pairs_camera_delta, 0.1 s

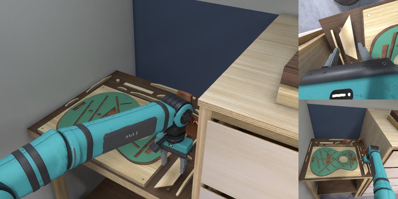R 80 217 1071, 2 83 56, -83 -30 47, 59. Camera 822, -2 -83 -56

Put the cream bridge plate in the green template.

position x=+0 y=+3 z=+3
